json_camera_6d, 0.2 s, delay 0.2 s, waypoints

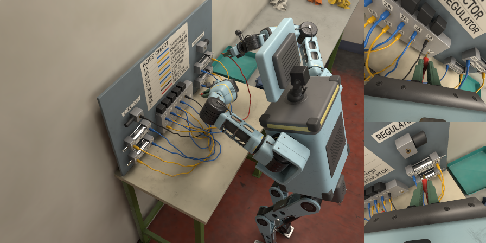R 253 -386 1963, -55 11 83, 70 -48 53, 12. L 125 -151 1913, -58 11 81, 31 -88 35, 12. Base. Camera 1489, -6 -69 -72
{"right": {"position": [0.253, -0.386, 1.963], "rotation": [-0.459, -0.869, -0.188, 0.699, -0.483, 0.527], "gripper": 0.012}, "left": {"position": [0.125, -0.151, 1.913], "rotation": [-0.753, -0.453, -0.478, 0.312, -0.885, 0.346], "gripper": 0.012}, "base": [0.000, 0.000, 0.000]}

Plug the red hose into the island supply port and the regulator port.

{"right": {"position": [0.226, -0.402, 1.966], "rotation": [-0.504, -0.836, -0.215, 0.628, -0.526, 0.574], "gripper": 0.000}, "left": {"position": [0.111, -0.147, 1.967], "rotation": [-0.745, -0.494, -0.449, 0.390, -0.868, 0.308], "gripper": 0.000}, "base": [0.000, 0.000, 0.000]}
